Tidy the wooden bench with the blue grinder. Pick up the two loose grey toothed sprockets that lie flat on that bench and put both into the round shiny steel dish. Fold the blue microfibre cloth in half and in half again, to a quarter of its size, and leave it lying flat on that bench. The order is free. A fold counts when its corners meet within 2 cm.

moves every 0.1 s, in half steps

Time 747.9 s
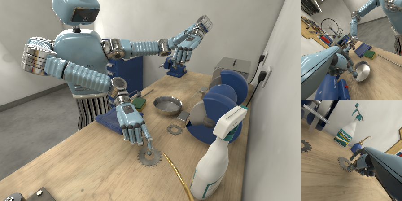C533 R494606344510598481545478413002t521588624i525645627m507568582r491563572l479560562e401542381 L539560433500600500570500572012t517437627i516386628m507430582r490437572l479439562e525553501

Rt501511494
Rt501510495
Rt500505498
Rt499499501
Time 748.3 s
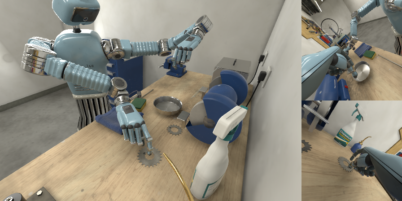C533 R494606344510598481545478413000t522596620i525645627m507569582r491563572l479560562e401542381 L539560433500600500570500572012t517437627i516386628m507430582r490437572l479439562e525553501

Rt499499501
Rt500502499
Rt500503498
hold
Rt499500500
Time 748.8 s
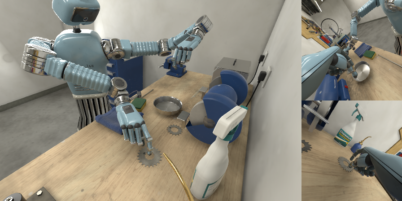C533 R494606344510598481545478413000t522598618i525645627m507569582r491563572l479560562e401542381 L539560433500600500570500572012t517437627i516386628m507430582r490437572l479439562e525553501

Rt499498501
hold
Rt500499500
hold
R497498506t500499501
R492498523t499498501
R492504527t499499501
